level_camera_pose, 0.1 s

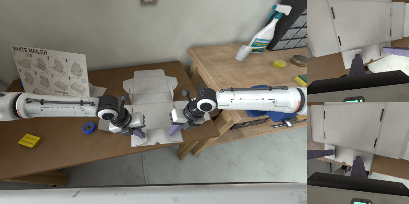R 86 548 233, -33 95 -2, 94 33 9, 0. L -53 548 218, 32 95 3, 94 -33 9, 0. Base. Head -1 53. Camera 571, 0 80 60, 100 0 0
R521637308467595498594533509000 L487637305532595503594467509000 B500500500 E500500

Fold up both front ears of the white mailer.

R521634308468595497594532509000 L487635305532595503594468509000
